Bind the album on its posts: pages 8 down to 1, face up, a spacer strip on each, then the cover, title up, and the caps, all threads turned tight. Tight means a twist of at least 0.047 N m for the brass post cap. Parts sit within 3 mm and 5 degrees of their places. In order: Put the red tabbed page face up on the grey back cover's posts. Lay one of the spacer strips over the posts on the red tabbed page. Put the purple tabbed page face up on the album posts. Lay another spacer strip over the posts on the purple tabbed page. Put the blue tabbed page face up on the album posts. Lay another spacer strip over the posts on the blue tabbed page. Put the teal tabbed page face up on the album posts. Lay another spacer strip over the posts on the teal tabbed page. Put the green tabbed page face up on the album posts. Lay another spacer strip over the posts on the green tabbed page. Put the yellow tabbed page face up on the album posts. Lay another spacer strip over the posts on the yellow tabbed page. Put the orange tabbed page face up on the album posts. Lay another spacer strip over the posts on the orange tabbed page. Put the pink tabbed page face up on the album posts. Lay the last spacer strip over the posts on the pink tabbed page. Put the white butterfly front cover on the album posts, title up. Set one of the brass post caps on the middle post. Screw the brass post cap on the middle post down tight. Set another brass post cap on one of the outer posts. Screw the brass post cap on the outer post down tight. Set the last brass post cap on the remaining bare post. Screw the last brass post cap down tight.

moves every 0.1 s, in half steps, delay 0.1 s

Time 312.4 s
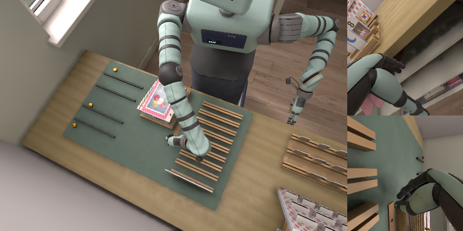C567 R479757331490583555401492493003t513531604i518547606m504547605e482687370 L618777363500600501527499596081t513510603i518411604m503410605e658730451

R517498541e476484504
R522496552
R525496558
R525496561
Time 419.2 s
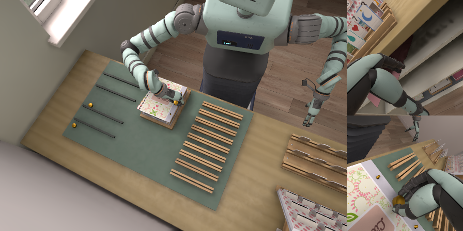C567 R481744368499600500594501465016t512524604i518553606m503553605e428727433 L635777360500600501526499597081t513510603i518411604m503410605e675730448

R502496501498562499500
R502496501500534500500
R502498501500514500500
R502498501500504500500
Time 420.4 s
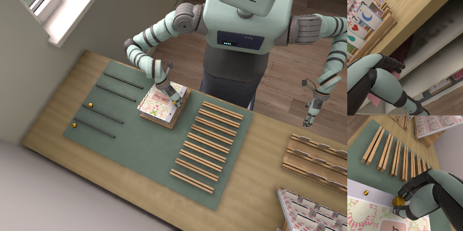C567 R482744368500600500564500423019t510522605i518554606m503554605e430732439 L635777360500600501526499597081t513510603i518411604m503410605e675730448

Rt501496500i500504500
Rt501498500i500504500
Rm500502501
Rt501500500
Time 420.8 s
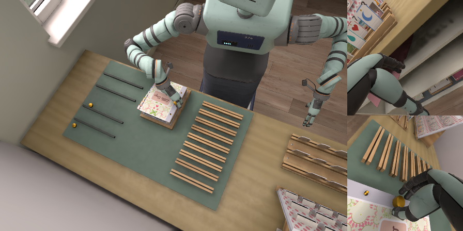C567 R482744368500600500564500423026t511519605i518558606m503558605e430732439 L635777360500600501526499597081t513510603i518411604m503410605e675730448

R499496502500492500500t501500500
R501496503500480500500
R501498503500454500500
R499500502500422500500
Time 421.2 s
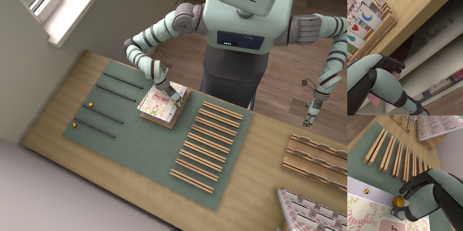C567 R482743368500600500570500428028t512519605i518560606m503559606e430731439 L635777360500600501526499597081t513510603i518411604m503410605e675730448

R500498500500402500500
R500496500500396500500e492456434
R499496502500394500500
R499496502500394500500
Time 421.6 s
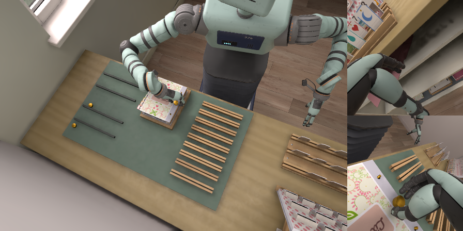C567 R482744368500600500599500488028t512519605i518560606m503559606e428723429 L635777360500600501526499597081t513510603i518411604m503410605e675730448

R499496502497394501500
R502496501498396499500
R502496501500396500500
R502496501499396502500
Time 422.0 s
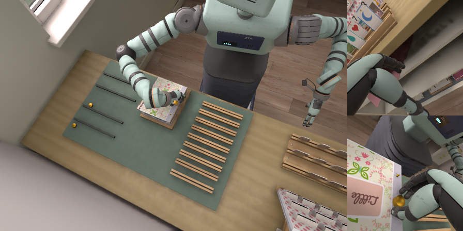C567 R481744368500600500577500563028t512519605i518560606m503559606e429710412 L635777360500600501526499597081t513510603i518411604m503410605e675730448

R501496503498394499500
R501498503498394499500
R499498502500394500500
R500498500500394500500
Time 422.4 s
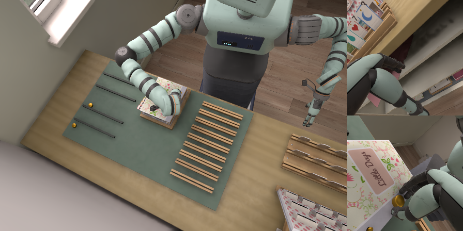C567 R482744368500600500508500600028t512519605i518560606m503559606e435695399 L635777360500600501526499597081t513510603i518411604m503410605e675730448

R501496503500396500500
R501496503500396500500
R499498502500394500500
R501498503500394500500e513456499
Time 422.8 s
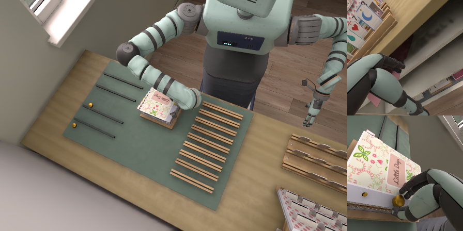C567 R481744368500600500434500575028t512519605i518560606m503559606e442680392 L635777360500600501526499597081t513510603i518411604m503410605e675730448

R501496503498396499500
R499496502498396499500
R499498502500412500500
R501498503500440500500
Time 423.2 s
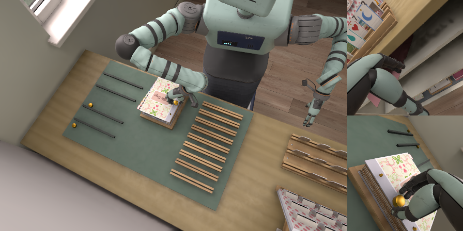C567 R482744368500600500400500504028t512519605i518560606m503559606e444671394 L635777360500600501526499597081t513510603i518411604m503410605e675730448

R501498503500468500500
R500498500500488500500
hold
hold
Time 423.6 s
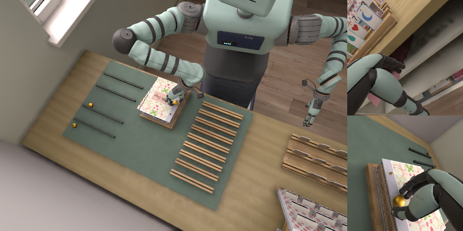C567 R482744368500600500403500474028t512519605i518560606m503559606e442668396 L635777360500600501526499597081t513510603i518411604m503410605e675730448

hold
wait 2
R498498503
hold
R498498503
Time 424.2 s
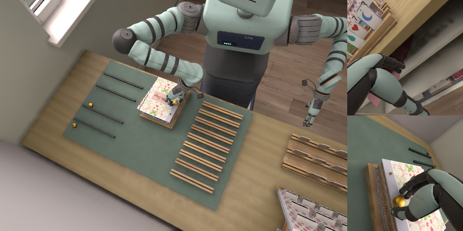C567 R482744368500600500403500474028t512519605i518560606m503559606e442668397 L635777360500600501526499597081t513510603i518411604m503410605e675730448

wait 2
Rt500504500i499495500m500496500
Rt500506500i499493500m500494500
Ri500492500m500494500
Rt500505500i500492500m500494500
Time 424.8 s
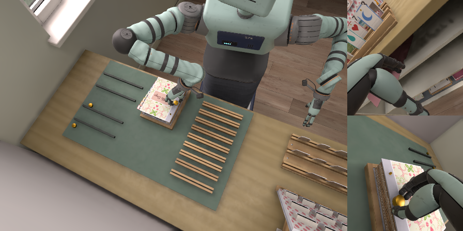C567 R481744368500600500403500474021t512522605i518556606m503556606e442668397 L635777360500600501526499597081t513510603i518411604m503410605e675730448

Rt501500500i500497499m500494500
Rm500494500
Rt501505499i500493498m501498499
Rt500508498i500491498
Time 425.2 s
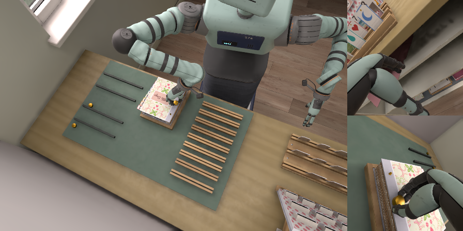C567 R481744368500600500403500474017t513523605i518553606m503551607e442668397 L635777360500600501526499597081t513510603i518411604m503410605e675730448

hold
Ri499493498
R502498501500502500500
R502496501500512500500m500498499
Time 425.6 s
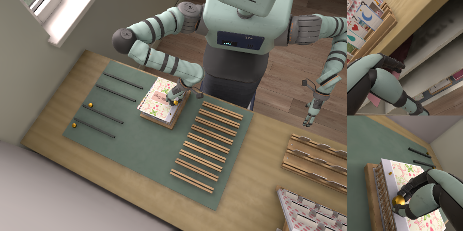C567 R481744368500600500403500475016t512524605i518552606m504551606e442668397 L635777360500600501526499597081t513510603i518411604m503410605e675730448

R499496502500530500500
R499498502500564500500e509522478
R501498503500592500500
R501498503500604500500t503507499
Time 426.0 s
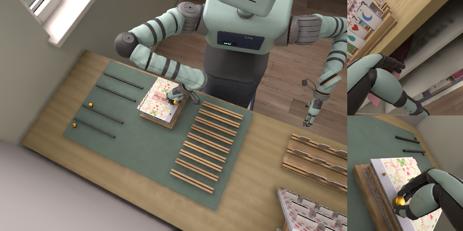C567 R481744368500600500401500510016t510524604i518552606m504552606e443671394 L635777360500600501526499597081t513510603i518411604m503410605e675730448

R501496503500608500500
R501496503500608500500t507506499m500496498
R500498504500606500500e476562511
R501498503500608500500
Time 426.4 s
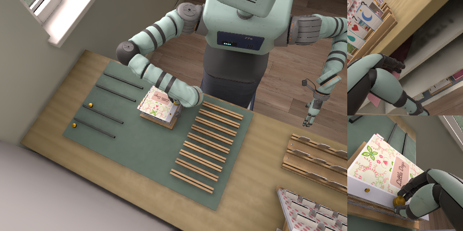C567 R481744368500600500439500579016t510524605i518552606m504553606e443679392 L635777360500600501526499597081t513510603i518411604m503410605e675730448

R501498503500608500500
R501498503500606500500
R502498501500608500500
R502498501499608502500e470582559
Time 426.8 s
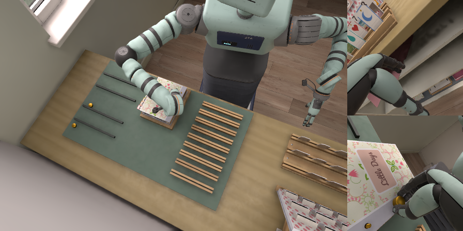C567 R481744368500600500516500599016t512524605i518551606m504552606e435694398 L635777360500600501526499597081t513510603i518411604m503410605e675730448

R502498501497608501500
R502500501498608499500t502507498i499496499
R501500498500608500500t501505499i499498500
R502500497500608500500
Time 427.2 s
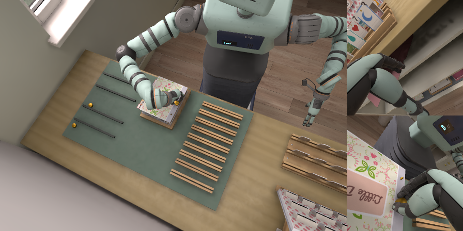C567 R481744369500600500583500555011t515527604i518547605m504555606e429711413 L635777360500600501526500597081t513510603i518411604m503410605e675730448

R502498494497604501500t500502500e494560574
R500498493497578501500t498502500i500498499m500493498
R500500493497548501500
R500500493497524501500t499502499
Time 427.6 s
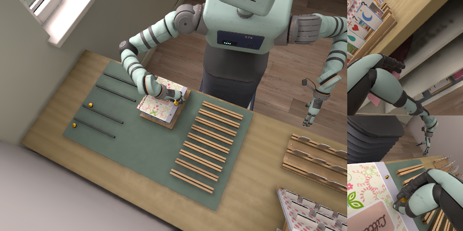C567 R481744370500600501600500493009t514528604i518545604m504556607e427722428 L635777360500600501526500597081t513510603i518411604m503410605e675731447

Ri500501500
Rt501503499
hold
R500498500500500500500
hold
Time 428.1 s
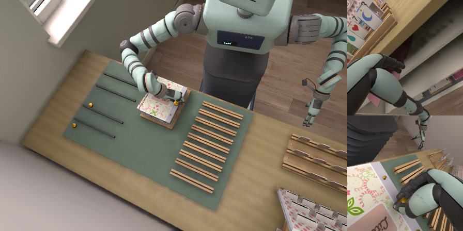C567 R482744369500600501599500486009t514528604i518545604m504556607e427724430 L635777360500600501526500597081t513510603i518411604m503410605e675731447

hold
hold
hold
R502498501500500500500
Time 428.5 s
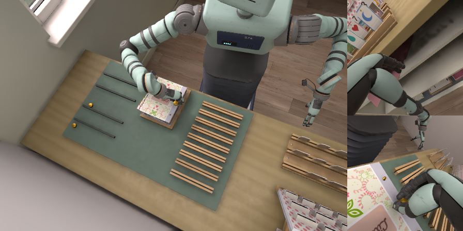C567 R481744370501600502599499485009t515528604i518544604m504555606e427724430 L635777360500600501526499597081t513510603i518411604m503410605e675731447

hold
hold
R500496500
Rm500495498
R501498503500500500500
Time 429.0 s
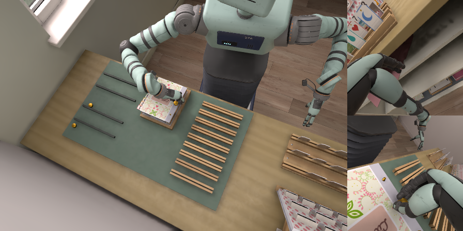C567 R482744370502600503599499485009t515528604i518545604m504555607e427724431 L635777360500600501526499597081t513510603i518411604m503410605e675730448

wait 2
Ri500499500
Rt500502500m500497499
Rt500501500i499500500m500499500
Rt500499500i500501500m500501500
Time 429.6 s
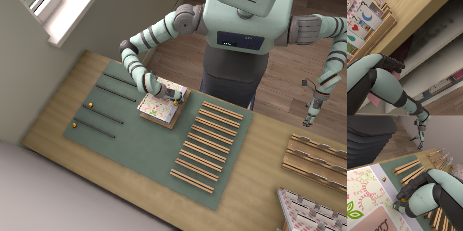C567 R482744370502600503599499485010t514528604i518546604m504556607e427724431 L635777360500600501526499597081t513510603i518411604m503410605e675730448

Rt500498500i500502500m500502500
Rt500497500i501503500m500502500
Rt500497500i500504500m500503500
Rt500494500i500510500m500505499
Rt499495500i500510501m500503499
Rt499495500i500508501m500501499
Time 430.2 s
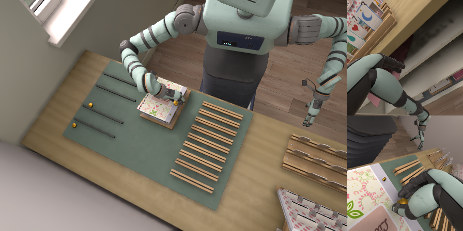C567 R481744370502600503599499485020t514523604i518553604m504560606e427724431 L635777360500600501526499597081t513510603i518411604m503410605e675730448

Ri500504501
R500496500497496501500t499498500
R500496493493482503500i500501500m500499500
R499496490495460504500
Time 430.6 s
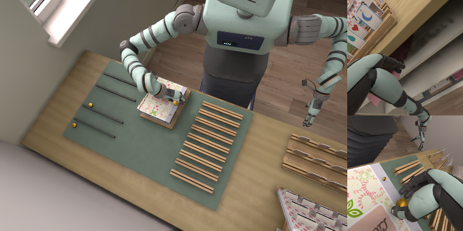C567 R481744370501600502599499488027t513520604i518558605m504560605e427724431 L635777360500600501526499597081t513510603i518411604m503410605e675730448

R499498494496430502500
R500498500498406499500
R502496501500396500500
R500494500499394502500
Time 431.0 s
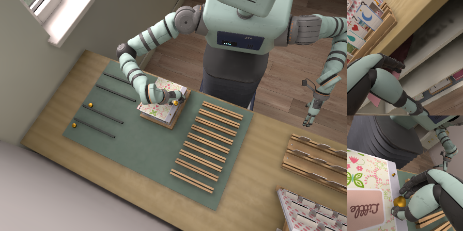C567 R481744368500600500590500544027t513519604i518559605m504559605e428716420 L635777360500600501526499597081t513510603i518411604m503410605e675730448

R499496502500394500500
R501496503500394500500
R502496501498396499500
R502498501500394500500
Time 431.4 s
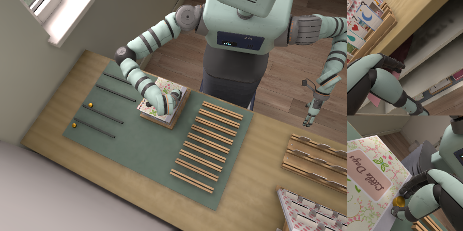C567 R481744368500600500530500595027t513519604i518559605m504559605e432701404 L635777360500600501526499597081t513510603i518411604m503410605e675730448

R501498503500394500500
R501496503500394500500
R499496502500394500500
R499498502500396500500
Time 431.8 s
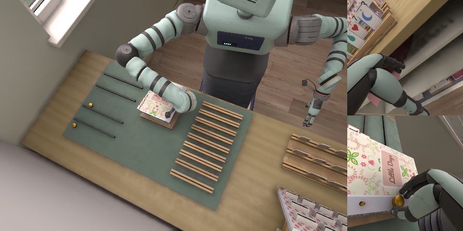C567 R481744368500600500452500588027t513519604i518559605m504559605e440685393 L635777360500600501526499597081t513510603i518411604m503410605e675730448

R501498503500394500500e516454493
R501498503498394499500
R499496502498396499500
R499496502500404500500
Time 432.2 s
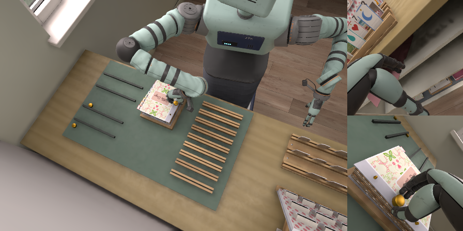C567 R481744368500600500403500526027t513519604i518559605m504559605e444674392 L635777360500600501526499597081t513510603i518411604m503410605e675730448

R501498503500430500500
R501498503500460500500
R500496500500482500500
hold
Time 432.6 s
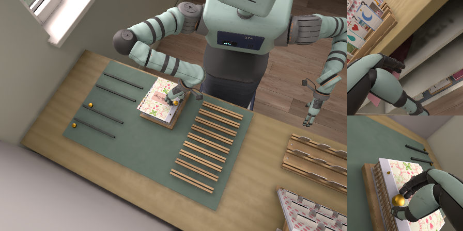C567 R481744368500600500402500480027t513519604i518559605m504559605e442669396 L635777360500600501526499597081t513510603i518411604m503410605e675730448

R501498503
hold
Rt500503500i500497500m500496500
Rt500504500i500495500m500494500
R499498502
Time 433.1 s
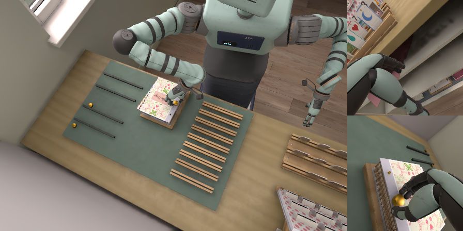C567 R482744368500600500402500479024t513521604i518557605m504557606e442669396 L635777360500600501526499597081t513510603i518411604m503410605e675730448

Rt500503500m500494499
Rt500503501i500501500m500494500
hold
Rt499500500i500498500m500500499
Rt500503498i499496499m500499498
hold
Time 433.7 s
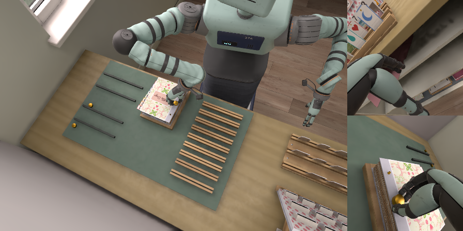C567 R481744368500600500402500479017t513524605i518556606m504552606e442669396 L635777360500600501526499597081t513510603i518411604m503410605e675730448

Rt500505499i500495499m500496499
R499496502500504500500
R499496502500516500500
R499498502500536500500
R499498502500570500500t501505499
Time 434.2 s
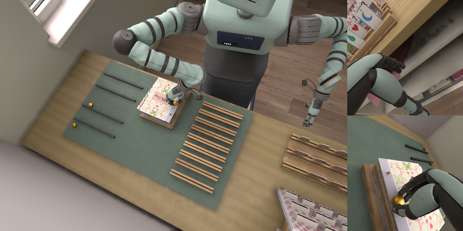C567 R481744368500600500401500484016t512524604i518554605m503551605e443669395 L635777360500600501526499597081t513510603i518411604m503410605e675730448

R500498500500596500500e505538477
R499498502500604500500
R501498503500606500500
R501498503500604500500t505505499
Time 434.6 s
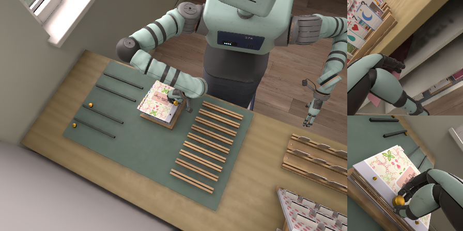C567 R481744368500600500412500547016t510524604i518553605m503551605e444676392 L635777360500600501526499597081t513510603i518411604m503410605e675730448

R499498502500604500500
R499498502500606500500
R496498502498606499500e466576535
R496498502500604500500
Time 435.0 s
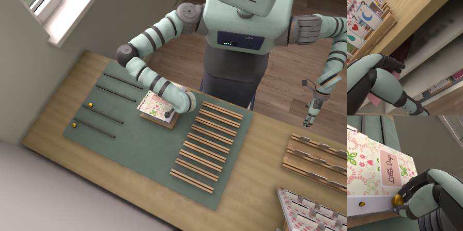C567 R482744368500600500473500596015t510524604i518553605m503550605e439688394 L635777360500600501526499597081t513510603i518411604m503410605e675730448

R498498503500606500500
R498500503499606502500t505506499
R498500503499606502500
R498498503498606499500i499498500
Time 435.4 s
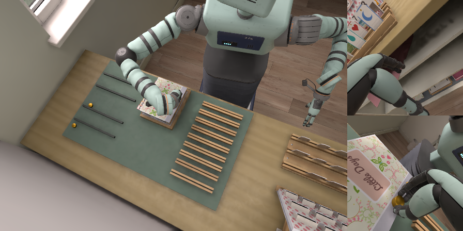C567 R481744368500600500550500586016t510523604i518553605m503551605e432704405 L635777360500600501526499597081t513510603i518411604m503410605e675730448

R501498503498606499500e485570576
R501498503500606500500
R500498500500598500500
R500498500500572500500
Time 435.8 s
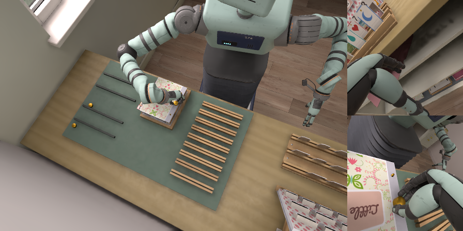C567 R481744369500600500597500523016t512524605i518552606m503553606e428719422 L635777360500600501526499597081t513510603i518411604m503410605e675730448

R500498500498542499500
R499498497498518499500
R500498500499506502500
R500498500m500494498
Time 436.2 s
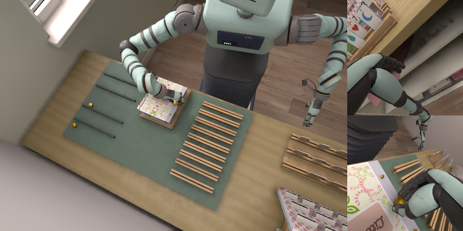C567 R481744369501600500599499486016t513525604i518552606m503553606e427724430 L635777360500600501526499597081t513510603i518411604m503410605e675730448

hold
R500498500500502500500t502508498i500497499m500493497
R500498500500516500500t502512497i499495498m500492497
R500498500499530502500t502513496i499494498
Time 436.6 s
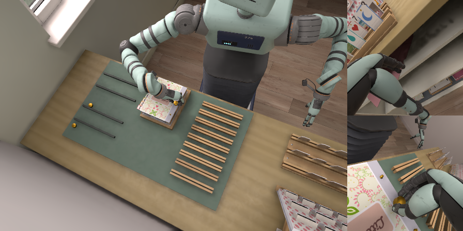C567 R481744369500600500599500484015t514525604i518552606m503553606e427724430 L635777360500600501526499597081t513510603i518411604m503410605e675730448

R500498500499536502500m501491497
R498498499499532502500e505520515
R498498499500518500500
Rt503511497m500490496
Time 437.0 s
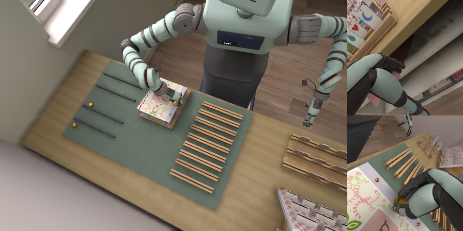C567 R481744369500600500592500461014t512526604i518552605m503554607e428727434 L635777360500600501526500597081t513510603i518411604m503410605e675730448

R498498499499500502500
hold
R499498502500500500500
hold
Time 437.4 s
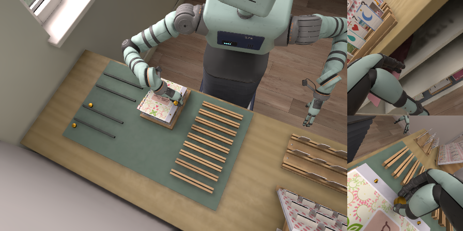C567 R481744369500600501591500459014t512526604i518551605m503553606e428728435 L635777360500600501526499597081t513510603i518411604m503410605e675730447

hold
hold
R499498502500500500500
Rt505512497i500496499
hold
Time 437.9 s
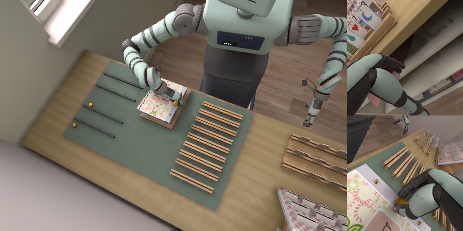C567 R482744369501600501591499459014t511526604i518551605m503554606e428728435 L635777360500600501526499597081t513510603i518411604m503410605e675730448

hold
R499498502500500500500m501489495
hold
hold
hold
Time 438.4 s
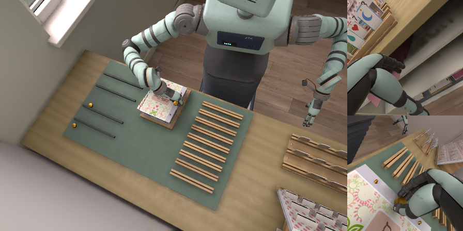C567 R481744369502600502591499458015t512526604i518551605m503554606e428728435 L635777360500600501526499597081t513510603i518411604m503410605e675730448

Rt505511497m500490496
Rt502505498i499498499m500495498
Rt500499500i500501500m501500500
Rm501501500
Rt500498500i500502500m500501500
Rt500498500i500502500m500501500
Rt500497500i500504500m500503499
Rt500496500i500507500m500505499
Rt501496500m500503499
Ri500503500
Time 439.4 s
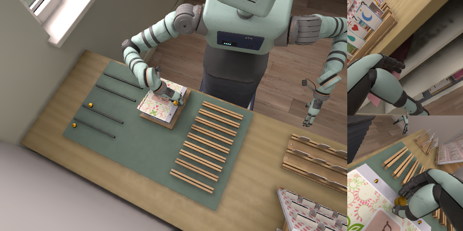C567 R481744369502600502591499458023t512522604i518556605m503559606e428728435 L635777360500600501526499597081t513510603i518411604m503410605e675730448

hold
R502496501498490503500m500499500
R501496498497476505500
R499498497499460502500i499500500
